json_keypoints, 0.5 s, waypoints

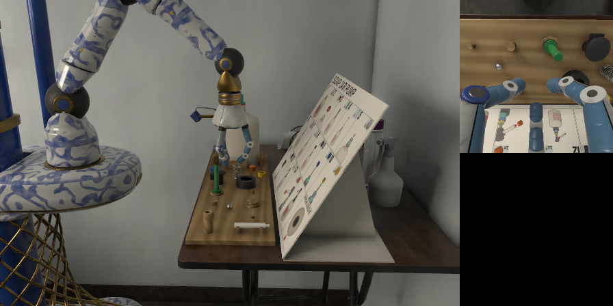R 494 -24 125, 0 1 -100, 51 86 1, 31, tips 0 -24 146, 20 12 146, -21 12 147. Base. Camera 545 -1135 476, -5 96 -29, 100 4 -1
{"arm": {"points": [494.4, -25.4, 245.2, 481.4, -46.6, 125.0, 507.4, -2.2, 125.4], "thumb": [0.0, -23.9, 146.3], "index": [20.4, 11.5, 146.4], "middle": [-20.8, 11.8, 146.5]}, "base": [0.0, 0.0, 0.000]}

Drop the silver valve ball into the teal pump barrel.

{"arm": {"points": [490.5, -104.5, 176.7, 477.9, -126.1, 56.6, 503.7, -82.1, 56.8], "thumb": [0.0, -23.3, 146.2], "index": [20.1, 11.1, 146.3], "middle": [-20.9, 11.8, 146.5]}, "base": [0.0, 0.1, 0.000]}
